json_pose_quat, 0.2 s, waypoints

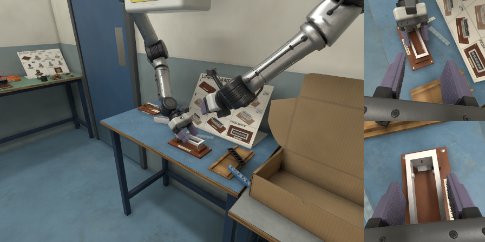R 8 127 61, 2 78 -62, 100 -3 0, 58. L 71 268 253, -41 -71 -57, -87 50 0, 50. Base. Camera 668 634 526, -69 -58 -42, -64 77 -1
{"right": {"position": [0.008, 0.127, 0.061], "rotation": [0.303, -0.646, -0.629, -0.309], "gripper": 0.058}, "left": {"position": [0.071, 0.268, 0.253], "rotation": [0.402, 0.445, -0.766, 0.233], "gripper": 0.050}, "base": [0.000, 0.000, 0.000]}

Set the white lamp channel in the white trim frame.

{"right": {"position": [0.008, 0.127, 0.081], "rotation": [0.299, -0.648, -0.631, -0.306]}, "left": {"rotation": [0.401, 0.449, -0.764, 0.234]}}
